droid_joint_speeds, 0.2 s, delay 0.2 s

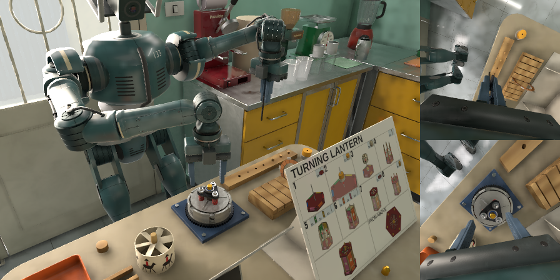R joints 86 12 -78 75 -97 99 -89, 514 -21 944, 0 0 -100, 49 87 0, 68. L joints 125 62 -107 109 -70 99 144, 403 291 1059, 0 0 -100, 99 13 0, 5. Torso joints 350. Base. Camera 1050 -415 1456, -69 52 -51, 60 80 1

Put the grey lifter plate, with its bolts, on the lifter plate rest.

[0.00, 0.00, 0.00, 0.00, 0.00, 0.00, 0.00, 0.39, 0.00, 0.03, 0.00, 0.01, -0.01, 0.01, -0.02, 1.00, 0.000, 0.000, 0.000, 0.00]
